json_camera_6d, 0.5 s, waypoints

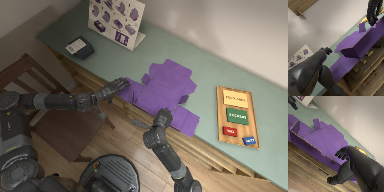R 82 126 754, 2 29 96, 49 -84 24, 78, tips 15 0 124, 21 93 125, 4 93 125, -13 94 122, -28 95 107. L -142 -12 813, 28 10 95, -71 69 13, 96, tips 15 36 107, 21 -129 107, 4 -130 108, -13 -131 104, -30 -123 85. Base. Camera 1602, 5 -40 -91
{"right": {"position": [0.082, 0.126, 0.754], "rotation": [-0.871, -0.466, 0.155, 0.490, -0.837, 0.244], "gripper": 0.078, "thumb": [0.015, 0.000, 0.124], "index": [0.021, 0.093, 0.125], "middle": [0.004, 0.093, 0.125], "ring": [-0.013, 0.094, 0.122], "little": [-0.028, 0.095, 0.107]}, "left": {"position": [-0.142, -0.012, 0.813], "rotation": [0.647, 0.715, -0.266, -0.710, 0.691, 0.133], "gripper": 0.096, "thumb": [0.015, 0.036, 0.107], "index": [0.021, -0.129, 0.107], "middle": [0.004, -0.130, 0.108], "ring": [-0.013, -0.131, 0.104], "little": [-0.030, -0.123, 0.085]}, "base": [0.000, 0.000, 0.000]}

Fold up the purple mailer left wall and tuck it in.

{"right": {"position": [0.084, 0.110, 0.710], "rotation": [-0.895, -0.422, 0.145, 0.446, -0.856, 0.261], "gripper": 0.078, "thumb": [0.015, 0.000, 0.124], "index": [0.021, 0.093, 0.125], "middle": [0.004, 0.093, 0.125], "ring": [-0.013, 0.093, 0.122], "little": [-0.028, 0.095, 0.107]}, "left": {"position": [-0.165, 0.050, 0.872], "rotation": [0.783, 0.584, -0.215, -0.476, 0.784, 0.398], "gripper": 0.096, "thumb": [0.015, 0.036, 0.106], "index": [0.021, -0.130, 0.107], "middle": [0.004, -0.130, 0.109], "ring": [-0.013, -0.130, 0.105], "little": [-0.031, -0.125, 0.084]}, "base": [0.000, 0.000, 0.000]}
